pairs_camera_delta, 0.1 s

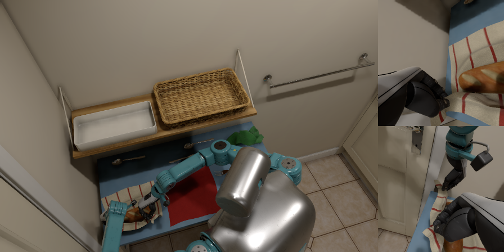R -181 416 1306, 11 85 51, -99 9 6, 0, tips 15 46 122, 21 54 125, 6 52 124. L -339 460 1294, 14 81 58, 86 19 -47, 0, tips 17 -44 122, 21 -57 125, 4 -54 124. Base. Camera 1386, -3 -61 -79

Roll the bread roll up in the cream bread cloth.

R: position x=-6 y=-14 z=+6 rotation rx=-2.6 ry=-0.4 rz=+0.4 grip=+1 thumb thumb_x=+5 thumb_y=+30 thumb_z=-17 index index_x=-2 index_y=-22 index_z=-11 middle middle_x=-1 middle_y=-9 middle_z=-5 | L: position x=-4 y=-10 z=+6 rotation rx=-2.9 ry=+0.8 rz=-0.6 thumb thumb_x=+3 thumb_y=-31 thumb_z=-18 index index_x=-1 index_y=+25 index_z=-12 middle middle_x=+1 middle_y=+11 middle_z=-5 | base forward=+0 left=+0 turn_left=+0.0
